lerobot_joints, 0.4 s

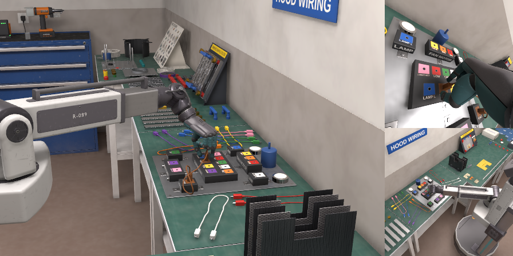R joints -37 86 121 -40 -77 73, 630 297 55, 0 -10 -100, 85 -52 5, 12, tips 16 25 122, 15 69 123, 6 36 84, -9 31 77, -18 32 69. Torso joints 593. Base. Camera 361 -1213 678, 14 94 -33, 99 -15 0
{"j1.pos": -37.0, "j2.pos": 85.9, "j3.pos": 120.7, "j4.pos": -39.7, "j5.pos": -76.9, "j6.pos": 73.4, "grip.pos": 13, "thumb_x.pos": 15.6, "thumb_y.pos": 25.4, "thumb_z.pos": 121.7, "index_x.pos": 15.1, "index_y.pos": 69.5, "index_z.pos": 122.9, "middle_x.pos": 6.2, "middle_y.pos": 35.8, "middle_z.pos": 84.2, "ring_x.pos": -8.6, "ring_y.pos": 30.8, "ring_z.pos": 77.3, "little_x.pos": -17.7, "little_y.pos": 31.6, "little_z.pos": 68.7, "t1.pos": 592.7, "forward.pos": 0.0, "left.pos": 0.0, "turn_left.pos": 0.0}

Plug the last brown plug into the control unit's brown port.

{"j1.pos": -37.0, "j2.pos": 88.4, "j3.pos": 119.2, "j4.pos": -39.3, "j5.pos": -78.7, "j6.pos": 71.8, "grip.pos": 14, "thumb_x.pos": 15.4, "thumb_y.pos": 25.2, "thumb_z.pos": 122.0, "index_x.pos": 15.2, "index_y.pos": 69.4, "index_z.pos": 122.8, "middle_x.pos": 5.6, "middle_y.pos": 38.2, "middle_z.pos": 90.7, "ring_x.pos": -8.8, "ring_y.pos": 31.0, "ring_z.pos": 77.5, "little_x.pos": -17.5, "little_y.pos": 32.2, "little_z.pos": 70.7, "t1.pos": 592.9, "forward.pos": 0.0, "left.pos": 0.0, "turn_left.pos": 0.0}
